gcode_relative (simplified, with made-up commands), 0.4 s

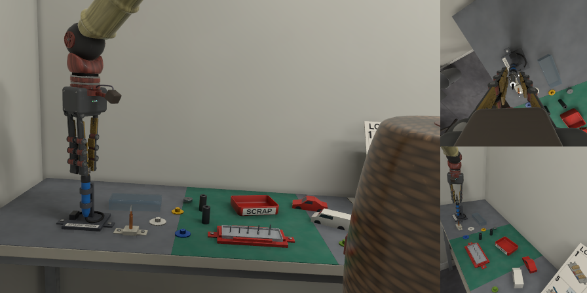R 812 14 951, 0 1 -100, 21 -98 -1, 29. Camera 97 529 1197, 54 -81 -21, -82 -56 7

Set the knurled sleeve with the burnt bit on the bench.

G91 G1 X-0.4 Y0.1 Z0.3 A0.1 B0.0 C-2.8 S8.8
